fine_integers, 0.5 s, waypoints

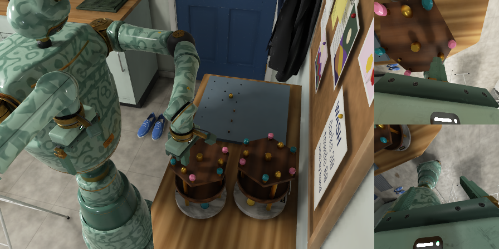R 275 -201 418, 0 0 -100, 0 -100 0, 110. L 467 -27 266, 0 0 -100, -19 -98 0, 0. Base. Camera 744 -541 1016, -32 63 -71, 91 41 -5
27460,-20149,41821,-31404,-9,38,11000,46686,-2675,26586,31258,-2985,38,0,0,0,0

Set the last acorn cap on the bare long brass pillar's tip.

27362,-20061,41846,-31417,-5,14,11000,44601,15830,27220,31405,-748,16,3600,-18,-10,0
